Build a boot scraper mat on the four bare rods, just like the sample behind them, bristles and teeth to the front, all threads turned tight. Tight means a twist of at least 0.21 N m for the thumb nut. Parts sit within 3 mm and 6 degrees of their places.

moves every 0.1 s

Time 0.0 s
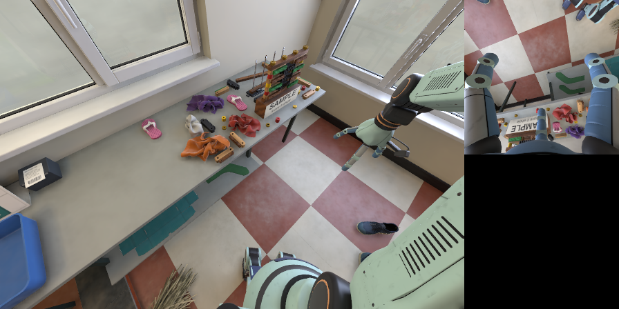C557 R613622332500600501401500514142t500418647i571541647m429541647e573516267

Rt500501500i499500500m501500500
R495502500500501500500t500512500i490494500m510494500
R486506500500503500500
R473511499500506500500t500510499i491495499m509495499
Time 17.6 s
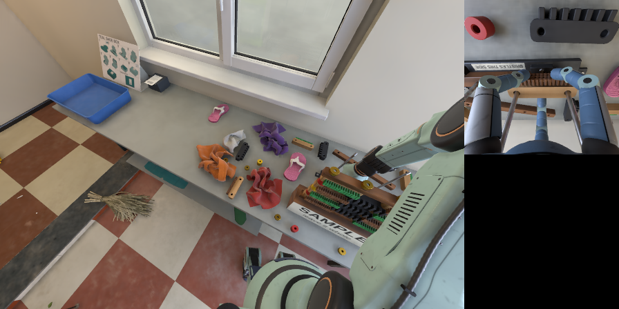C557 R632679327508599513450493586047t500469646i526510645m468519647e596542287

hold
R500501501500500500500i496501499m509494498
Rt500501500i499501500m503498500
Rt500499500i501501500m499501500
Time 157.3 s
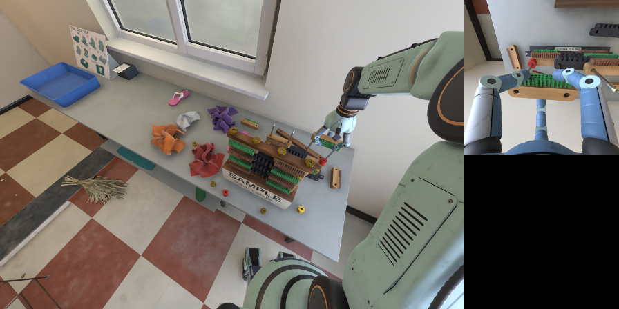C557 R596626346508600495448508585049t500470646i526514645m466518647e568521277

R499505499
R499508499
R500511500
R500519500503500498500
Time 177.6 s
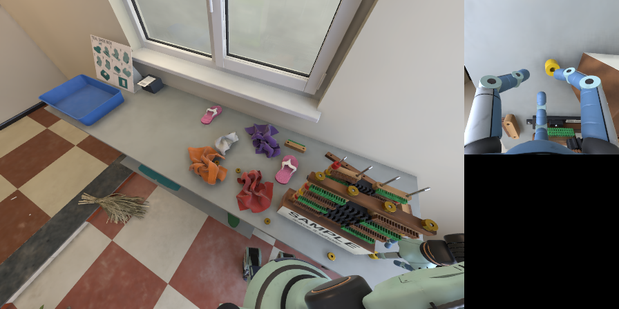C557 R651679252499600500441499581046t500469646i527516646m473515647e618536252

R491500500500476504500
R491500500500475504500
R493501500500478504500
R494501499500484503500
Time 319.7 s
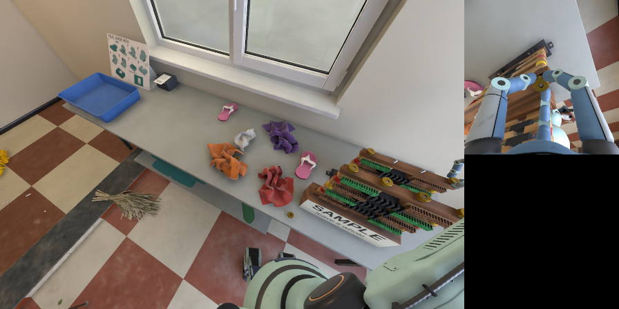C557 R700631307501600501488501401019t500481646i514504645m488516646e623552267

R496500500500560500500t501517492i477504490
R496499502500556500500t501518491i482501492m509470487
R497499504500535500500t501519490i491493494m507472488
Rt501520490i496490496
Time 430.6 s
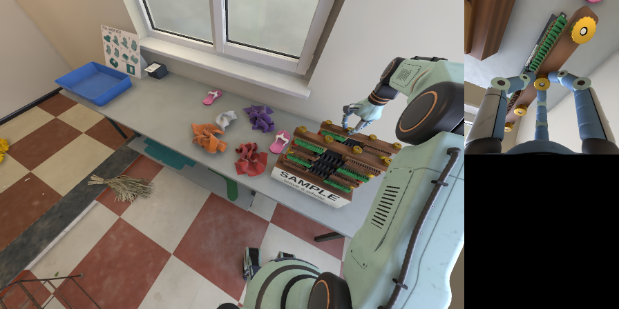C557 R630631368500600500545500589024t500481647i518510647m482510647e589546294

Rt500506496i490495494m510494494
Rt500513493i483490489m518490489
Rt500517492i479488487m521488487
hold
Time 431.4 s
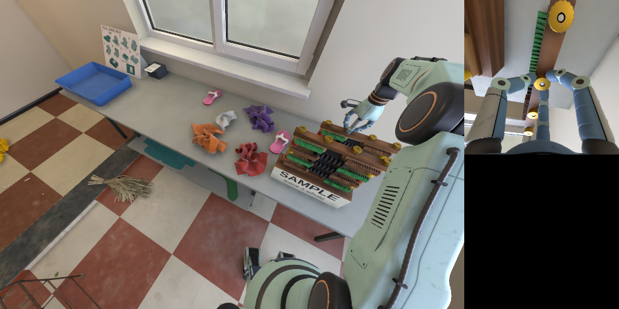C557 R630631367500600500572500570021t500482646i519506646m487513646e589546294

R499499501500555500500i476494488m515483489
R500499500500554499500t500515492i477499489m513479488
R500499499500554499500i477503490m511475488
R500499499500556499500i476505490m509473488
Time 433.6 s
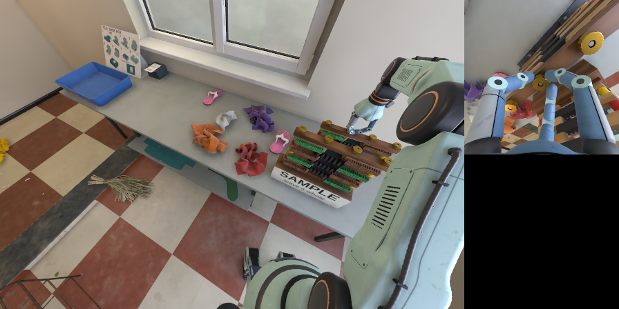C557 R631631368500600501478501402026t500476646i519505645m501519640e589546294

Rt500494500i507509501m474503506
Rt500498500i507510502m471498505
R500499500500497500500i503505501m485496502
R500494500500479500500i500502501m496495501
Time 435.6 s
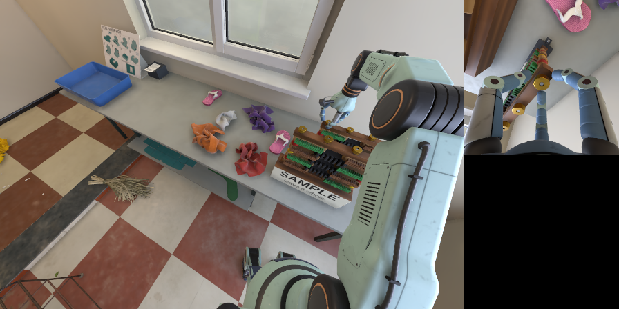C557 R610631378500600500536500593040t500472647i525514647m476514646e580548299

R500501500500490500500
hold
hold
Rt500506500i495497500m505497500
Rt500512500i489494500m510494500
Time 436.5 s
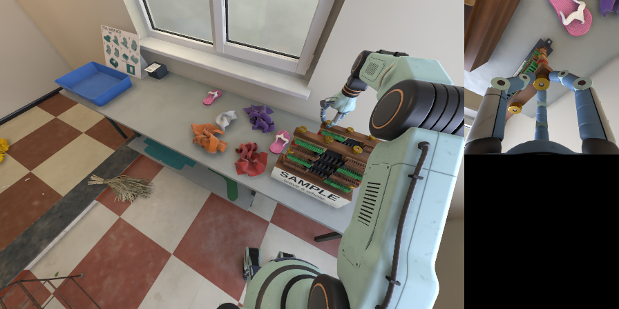C557 R610631378500600500532500595025t500480646i518510646m482511646e580548299

Rt500509497i489494496m510494496
Rt500509497
R500499500500504500500t500510497i489494496m511493496
R500500500500523500500t500510496i488493494m512492495
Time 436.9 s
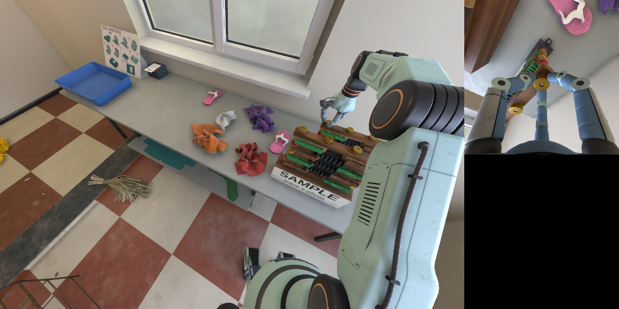C557 R610631378500600500539500592022t500481646i517509646m484511646e580548299

R500500500500543499500t500511495i487492493m513491493
R500500500500553499500t500512495i484493492m512489493
R499500500500555500500t500513494i481496491m510486493
R500500500500554500500t500513494i480500492m509481492
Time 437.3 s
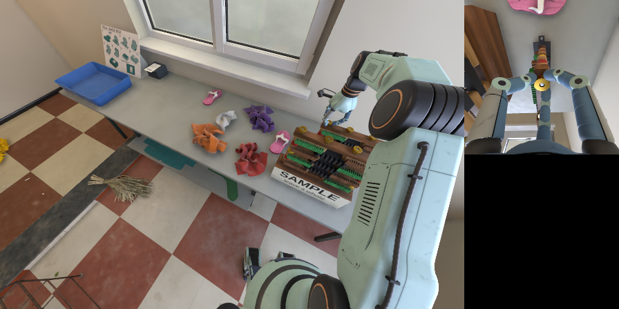C557 R610631378500600500592500539022t500482646i519501645m488516645e580548299

R501500500500555500500t500514493i478503491m509477491
R501500499500556500500t500514493i477504491m509476490
R500499498500556499500t500515492i477506491m509473489
R500499498500555499500t500516492i476508491m508470488
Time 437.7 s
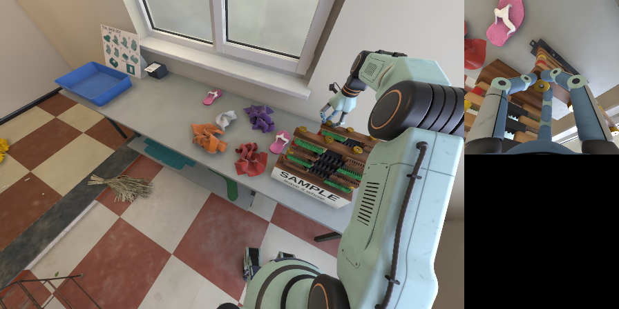C557 R610631379500600500595500468020t500483646i516498643m491519645e580548299

R500499497500555500500t501516492i477511492m507468488
R500499497500556500500
R498499497500556500500
R497499497500555499500t501516492i479511492
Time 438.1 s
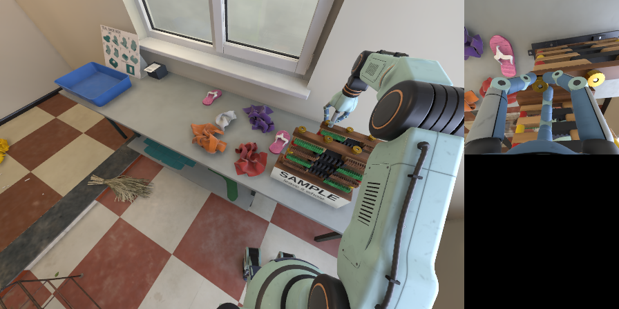C557 R611631379500600501531501405018t500482646i513503644m493518644e580548299

R496499498500551500500
R494499499500533500500
R493498501500512500500t501518491i488497494m500472491
hold
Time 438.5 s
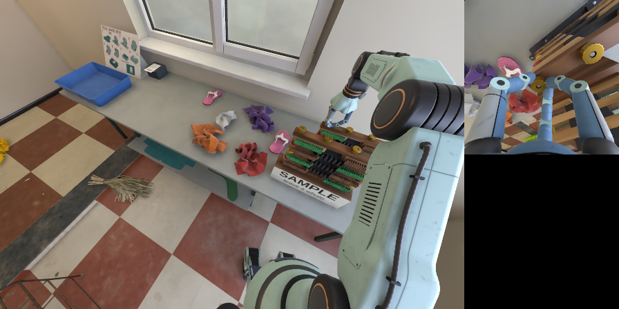C557 R611631378500600501492501400018t500480647i509511644m496516643e580548299

R495499502t501519491i488495494
R495499502t501515493i491496495m501479494
Rt500505498i496499498m501495498
Rt500499500i500501500m499501500
Rt500497500i501502500m497501500
Rt500495500i502503500m494501501
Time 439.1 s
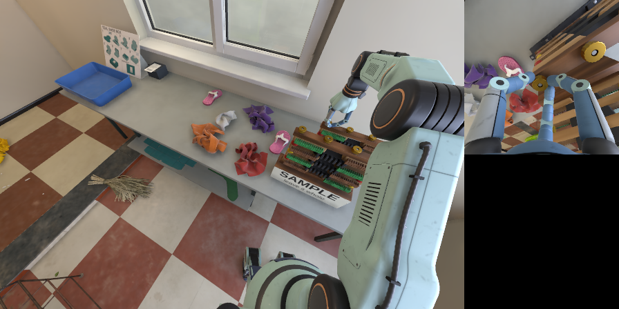C557 R611631378500600501491501400023t500478647i513512645m496519643e580547299

Rt500492499i508503500m485501502
Rt500495500i511502501m482502503
Rt500498500i512502501m483497503
R500499500i506500501m492495502
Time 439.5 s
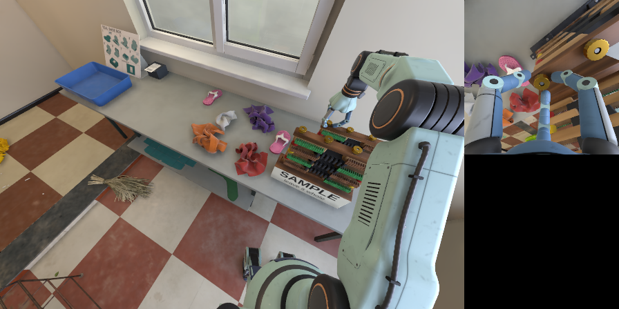C557 R610631378500600500492500400040t500471647i523515646m479519646e580548299

R500490499i501499501
R499479497
R496466489
R492458477t500494500i505503500m495502500
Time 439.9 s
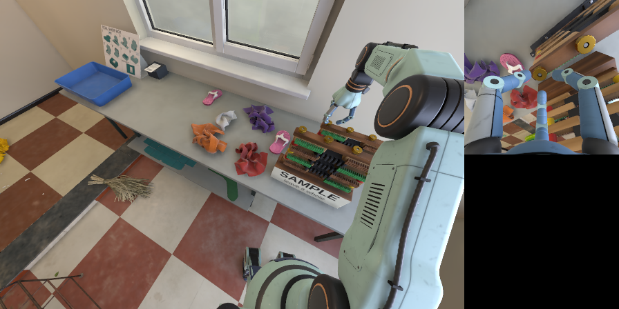C557 R610625377500600501492501400040t500472647i525514647m476515647e579543296

R486465461t500482500i515509500m484508500
R482479449t500476500i521512500m479512500
R482487449
R484492456
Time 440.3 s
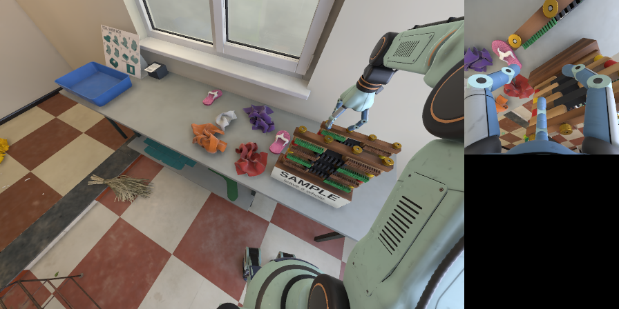C557 R603611357500600501492501400083t500450647i542524647m458524647e572523279

R489496470
R494498482
R498499492
hold
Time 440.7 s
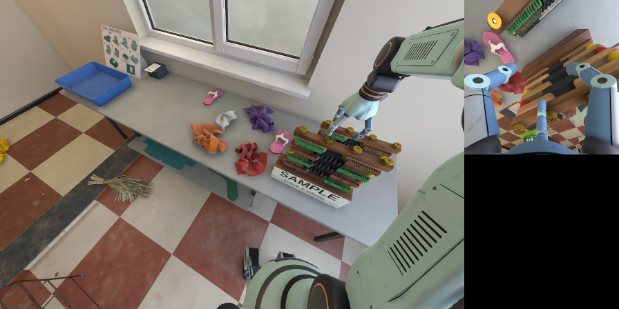C557 R600610348500600501492501400090t500447647i546526647m454527647e569518271

hold
R501497503
R503493506
R504486507
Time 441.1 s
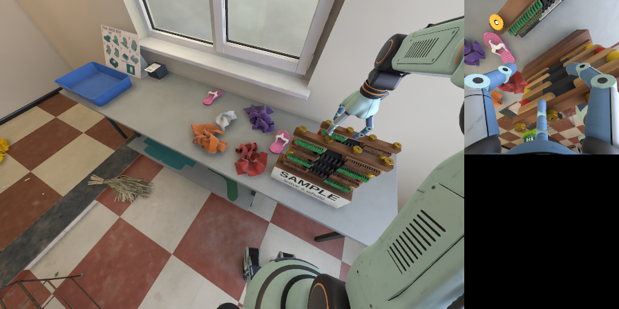C557 R600608349500600501492501400090t500447647i546526647m454527647e569518272

R504479508
R503473506
R503471505
R502474503
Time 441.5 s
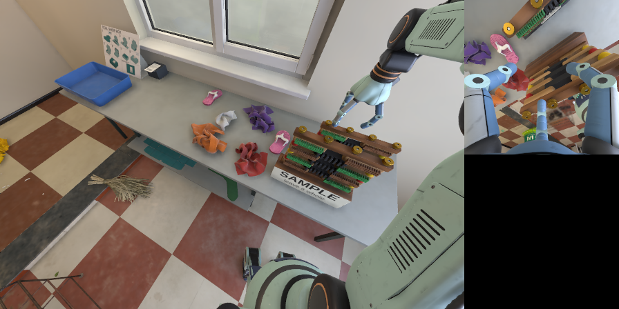C557 R602597352500600501492501400090t500447647i546526647m454527647e570518272

R501480502
R501488502
R501494501
hold
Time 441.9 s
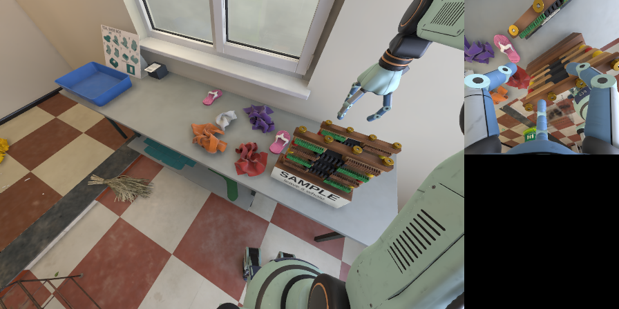C557 R602591352500600500492501400090t500447647i546526647m454527647e570518272

R500499500
hold
hold
hold
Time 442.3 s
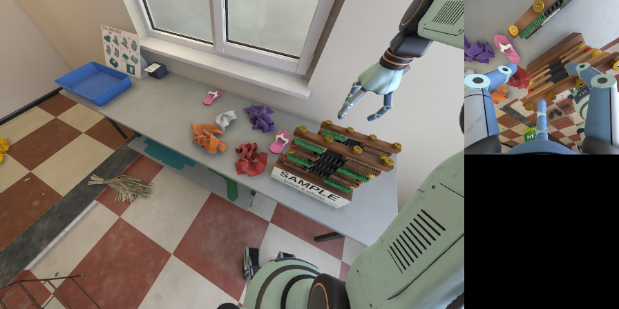C557 R602591352500600500492500400090t500447647i546526647m454527647e570518272

hold
hold
hold
hold
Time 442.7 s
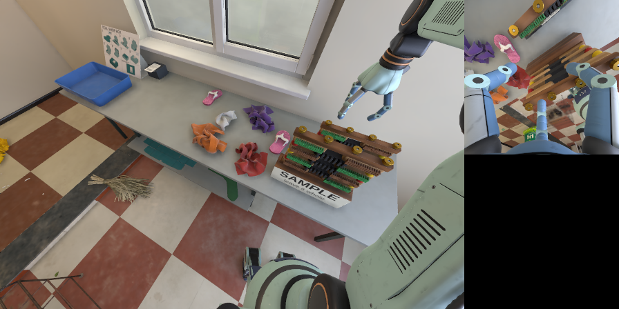C557 R602591352500600500492500400090t500447647i546526647m454527647e570518272

done
